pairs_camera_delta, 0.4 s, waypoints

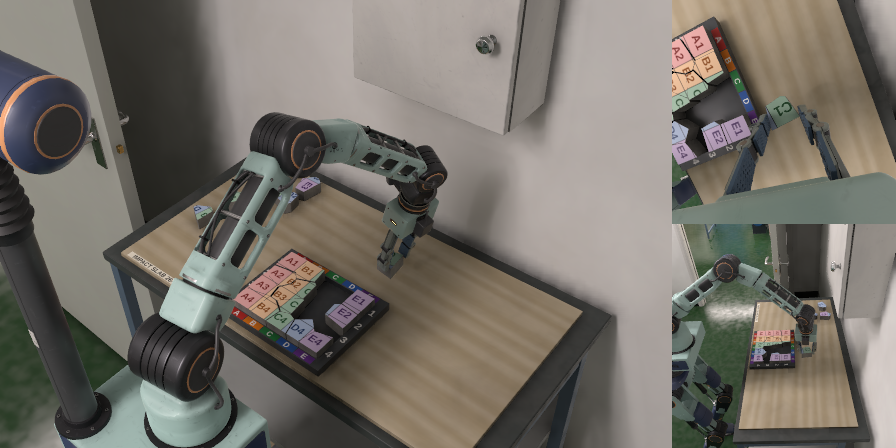R 127 67 1708, -14 61 78, 75 -45 49, 50. Base. Camera 2094, -3 -76 -65

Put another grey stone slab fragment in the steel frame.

position x=-50 y=+1 z=+1 rotation rx=-1.2 ry=-25.6 rz=-21.9 grip=-6 | base forward=+0 left=+0 turn_left=+0.0
